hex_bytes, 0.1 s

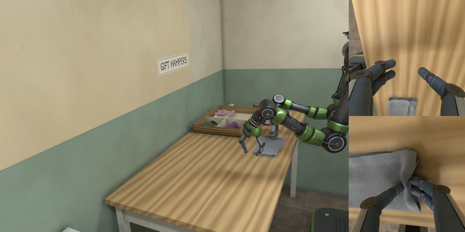R 579 701 1656, -8 99 -14, 50 16 85, 9, tips 0 -14 145, 12 12 147, -12 14 147. L 337 602 1265, 0 100 0, -83 0 55, 43, tips 0 31 145, 12 -29 147, -12 -29 147. Base. Camera 1500, -2 29 96, 100 8 0

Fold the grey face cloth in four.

7F78038018147E8805FFF8008108018007E18028007EF801800800800800800800A9D800800800800800800800800800800800800
